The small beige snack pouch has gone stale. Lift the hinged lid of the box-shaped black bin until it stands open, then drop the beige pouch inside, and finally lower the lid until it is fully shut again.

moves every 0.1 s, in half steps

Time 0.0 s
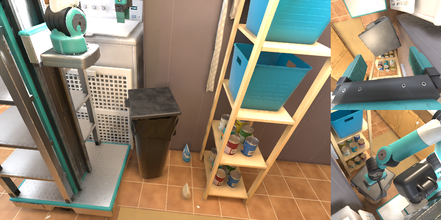C536 R447554521500600500508500600094e424457463

hold
R501514496501500502500
R502534489499498504500
R504560482500494506500
R505584473500492506500
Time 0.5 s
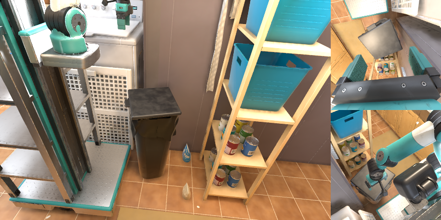C536 R448561519497600500505500600094e426459466

R504596469498492505500
R501598468497492503500
R500600466498490501500
R500596464498490501500
R499594462498490501500
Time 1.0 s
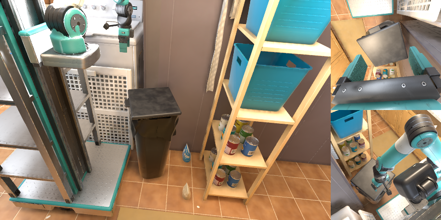C536 R449591509494600497496503600094e436468480

R497598463499490498500
R498596465501492497500
R500598464501492497500
R502598465501490497500
R500598466501490497500
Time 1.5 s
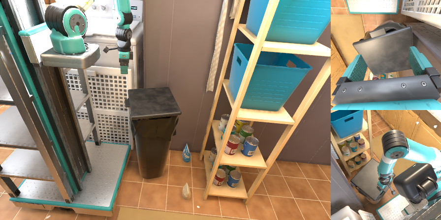C536 R448618499496600497487502599094e448487496

R500600466503490497500
R500598464503490497500
R497596461503490497500
R495596462503490497500
R495582468503494497500
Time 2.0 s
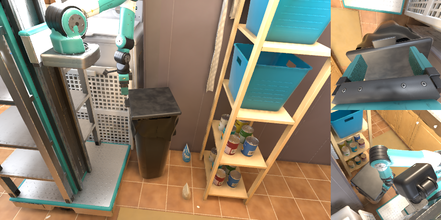C536 R448642490499600499478500598094e459517506

R495566481501496497500
R497538491
hold
R500502500
hold
hold
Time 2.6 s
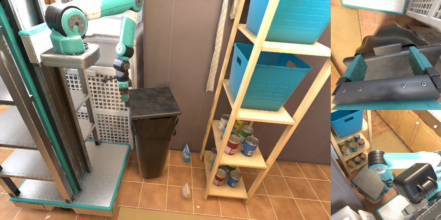C536 R447652487500600500477500597094e461528508

R501516502
R499544503
R497558503
R498556501
R500544500
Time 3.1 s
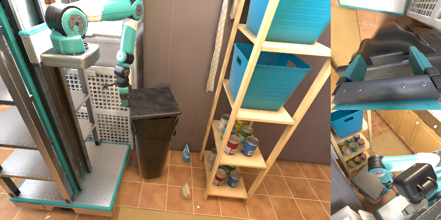C536 R447661488500600500477500597094e461539509

R500532500
R500518500
R500508500
hold
R500498500500500500497
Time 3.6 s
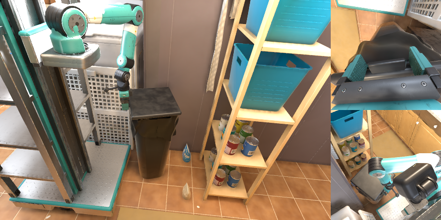C536 R447668488500600500477500597094e461544509

hold
R500500500500500500497
hold
R500500500500500500497
hold
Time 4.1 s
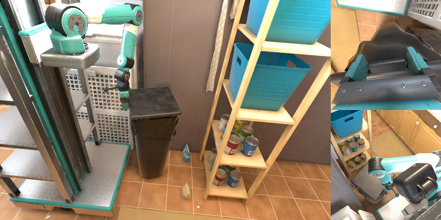C536 R447668488500600500477500597085e461544509

R500500500500500500497
hold
R500500500500500500497
hold
R500500500500500500497
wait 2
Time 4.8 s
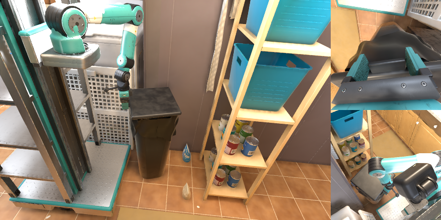C536 R447668488500600500477500597080e461544509

R500478500
R503446501501500502500
R507422502499500504500
R512412504
R519406506499500503500
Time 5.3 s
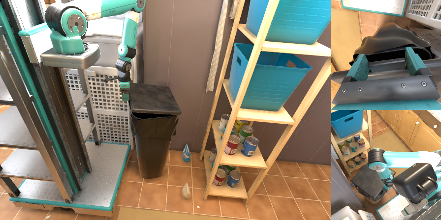C536 R449650488497600499477500597080e463528506

R526402508499500504500
R532408507499500504500
R539410507499498503500
R545412512499498504500
R549416512499500504500
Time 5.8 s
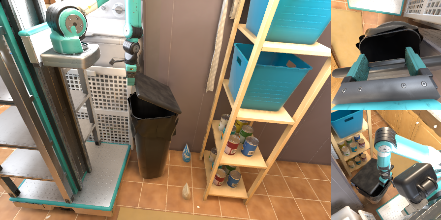C536 R458626490491600498477500597080e465500494

R556418514499500503500
R560422514499500503500
R565428515499500504500
R570432517
R573438518499500503500
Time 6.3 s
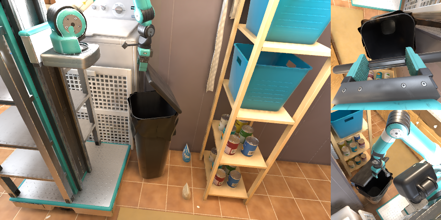C536 R475605494487599497477500597080e463483479

R577442519499500504500
R581448520
R584454521499500503500
R587460522499500503500
R588466521499500503500
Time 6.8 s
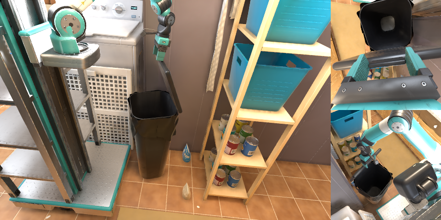C536 R498592500482598496477500597080e466482473

R586472520499500504500
R579480518
R566486517500500500500
R552490513500500500500
R539494509501500502500
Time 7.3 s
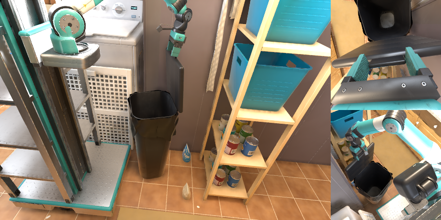C536 R516588504479598495477500597080e474490473

R532496507
R521498505
hold
hold
R500498500500500500514
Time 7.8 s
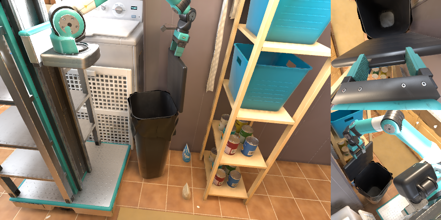C536 R519588505478597495477500597080e477494473

hold
hold
hold
hold
R504488501
R511468500502498499500
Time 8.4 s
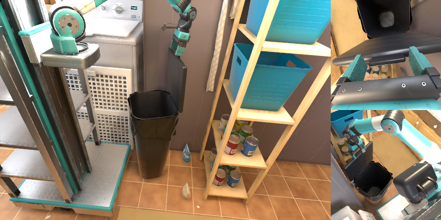C536 R520586505478597495477500597094e477493473

R533462490506492498500
R558472473511480494500
R574490458514472493500
R576508451514470493500
R572524446514470491500
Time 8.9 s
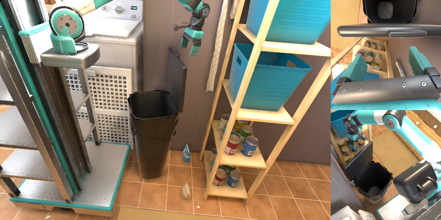C536 R537582496484599502456491589094e482496466

R568532441513468489497
R563536439509468490500
R560542438507468489500
R553548436505466490497
R546554434501464491500
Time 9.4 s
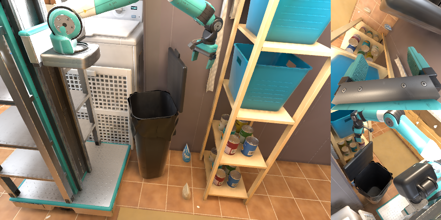C536 R553594479491599506429490570088e491506457

R538560435500464494500
R528562437498464494500
R520566438496466495500
R514570438498466494500
R507570436500466494500
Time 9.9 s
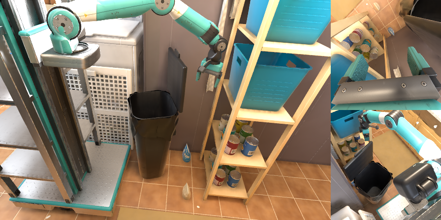C536 R560612461495600502410494543088e497520450

R502566435502464493500
R496566436504464492500
R491564435503466490500
R490562436504468488500
R486564433504468488500
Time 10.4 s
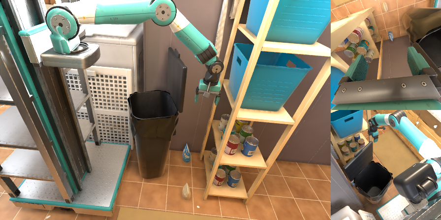C536 R558630443502600505401502511088e499527439

R484558438503470490500
R488542455500478494500
R492526473499486496500
R498512488
hold
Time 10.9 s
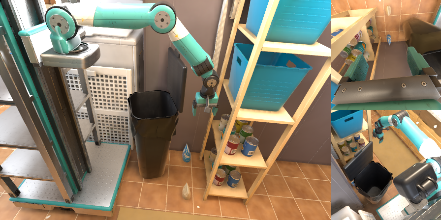C536 R556638434506600506400506497088e500531432

hold
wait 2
R498506501e500506500
R500516500e499516498
R500524500e499524498
R500528500e501530497
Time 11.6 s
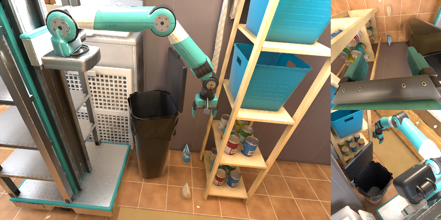C536 R556640434506600506400506497088e500535432

R500538500e500538500
R500544500e500544500
R500552500e500550500
R500548500e499546498
R500544500e500544500
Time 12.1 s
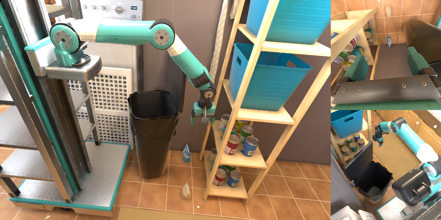C536 R556654434505600506400506497088e500547432

R501538502e499540498
R501544502e500544500
R500540500e499542498
R500542500e499544498
R500544500e499546498
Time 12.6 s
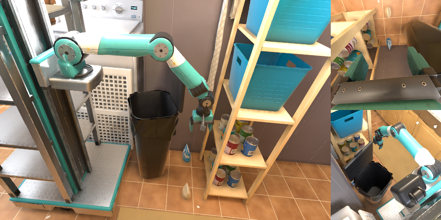C536 R556665435506600506400506497088e500559432

R500546500e499546498
R500544500e499546498
R500544500e499546498
R500544500e499546498
R500542500e499544498
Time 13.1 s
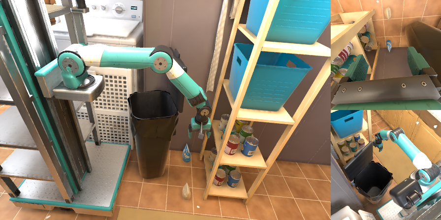C536 R556678435506600506400506497088e500571432

R500542500e499544498
R500544500e499544498
R500546500e499546498
R500544500e499546498
R500546500e499546498
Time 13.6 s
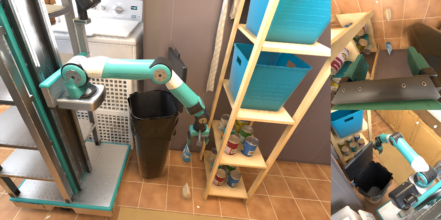C536 R556690435506600506400506497088e500583432

R500548500e499548498
R500546500e499546498
R500540500e499542498
R500546500e500546500
R500544500e500546500
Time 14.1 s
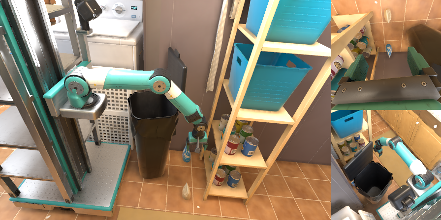C536 R556701434506600506400506497088e500596432

R500544500e500544500
R500544500e499544498
R498546501e499546498
R500542500e499542498
R500534500e499536498
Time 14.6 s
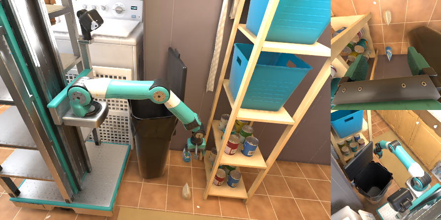C536 R556715434506600506400506497088e500608432

R500528500e499530498
R500520500
R500514500e500514500
hold
hold
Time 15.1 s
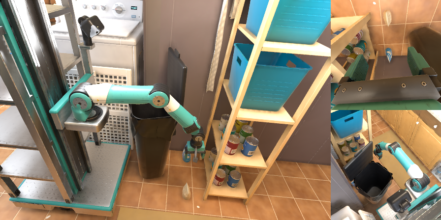C536 R556720434506600506400506497088e500613432

hold
hold
hold
R500504500
R500512500e500512500
R498520501e502522499
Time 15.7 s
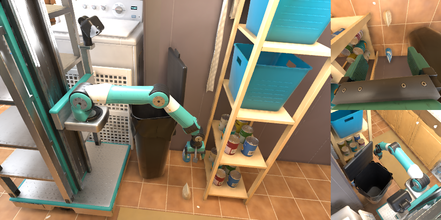C536 R556721434506600506400506497088e500614432

R498526501e499526498
R501532502e499532498
R500540500e500540500
R502546499e501548497
R500554500e501554497
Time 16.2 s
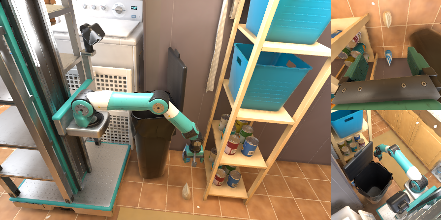C536 R556729435506600506400506497088e500624432

R500552500e502552499
R500540500e500540500
R500536500e499538498
R500542500e499544498
R500544500e499544498
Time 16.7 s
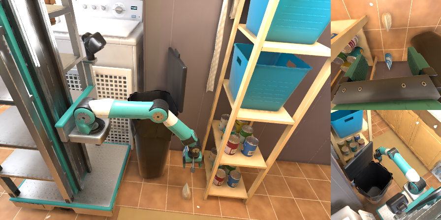C536 R556742435505600506400506497088e500636432

R500544500e499544498
R500544500e499544498
R500544500e500544500
R500544500e500544500
R500542500e500542500
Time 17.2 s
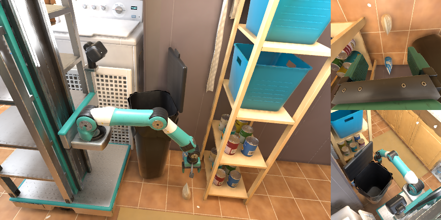C536 R556755434506600506400506497088e500649432

R500540500e499540498
R500540500e499542498
R500544500e499544498
R500546500e500548500
R500544500e500546500
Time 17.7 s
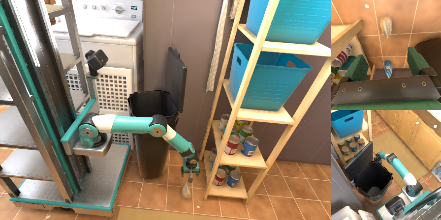C536 R556767434506600506400506497088e500660432

R500544500e500546500
R500548500e500548500
R500546500e500548500
R500546500e500546500
R501546502e500546500
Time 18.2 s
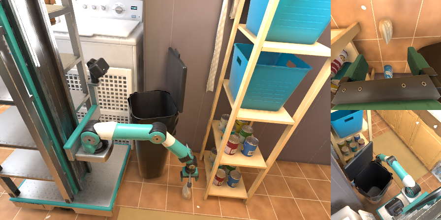C536 R556780434506600506400506497088e500673432

R500542500e500544500
R500542500e499542498
R500544500e499544498
R500546500e499546498
R500544500e499544498
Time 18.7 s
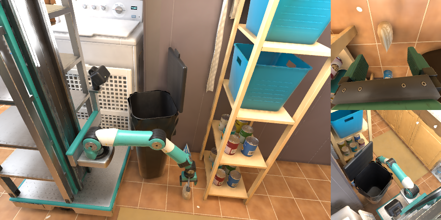C536 R556792435506600506400506497088e500685432

R500542500e499542498
R500536500e499536498
R500528500e499530498
R500518500
R498512501e502514499
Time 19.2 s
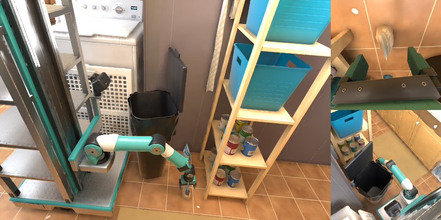C536 R556801434506600506400506497088e500694432

hold
hold
hold
R500502500
hold
R501510504
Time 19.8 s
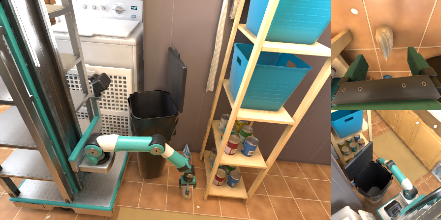C536 R556801435506600506400506497088e500695432

R509538518494498502500
R515568529491498503500
R513576525492500503500
R508570516496500499500
R505564509
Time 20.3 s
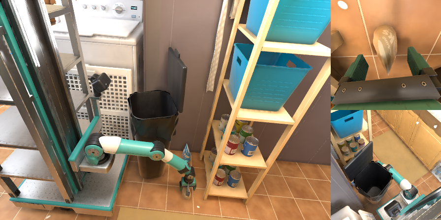C536 R559819440504600501400504495088e500714438

R503554503
R502546499500500500500
R502532499
R500516500
R500504500
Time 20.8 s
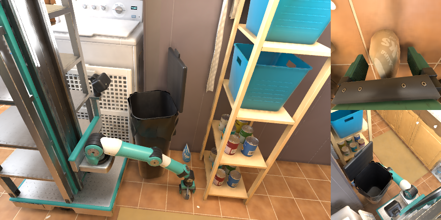C536 R559827440504600501400504495088e497728438

hold
R500500500500500500496
hold
R500500500500500500496
hold
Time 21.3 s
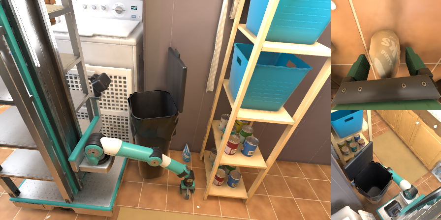C536 R559827440504600501400504495080e497728438

R500500500500500500496
hold
R500500500500500500496
hold
R500500500500500500496
